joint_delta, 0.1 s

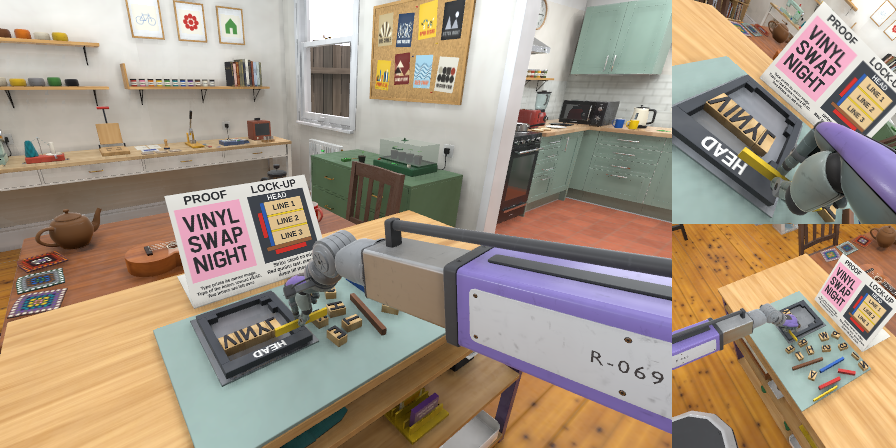R joints -15 79 118 -5 -43 8, 724 187 76, 0 -1 -100, 99 17 -1, 0, tips 16 43 122, 16 60 122, 6 35 77, -8 29 67, -16 31 59. Torso joints 708. Base. Camera 144 388 550, 83 -40 -38, -43 -90 1

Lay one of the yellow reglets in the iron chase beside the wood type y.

R469507556478493543500t500508497i501495499m500499497r499500497l501500501 B500500500
